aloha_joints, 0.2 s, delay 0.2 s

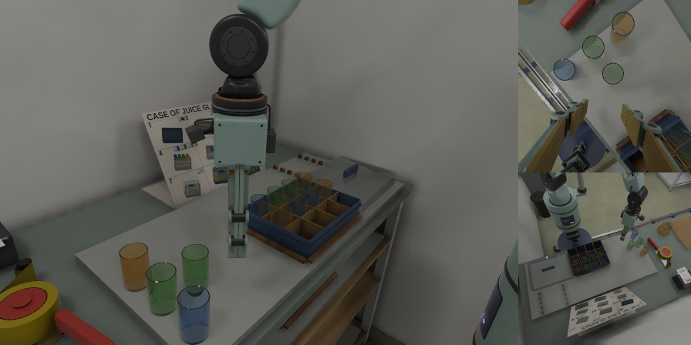R joints -36 31 118 -2 32 -7, 566 376 995, 1 -2 -100, 71 -71 2, 76. Torso joints 151. Camera 202 780 1363, 57 -72 -40, -77 -64 5
[-0.623, 0.544, 2.053, -0.038, 0.551, -0.128, 0.43, 0.151]

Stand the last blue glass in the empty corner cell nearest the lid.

[-0.743, 0.589, 1.954, 0.000, 0.597, -0.041, 0.43, 0.151]
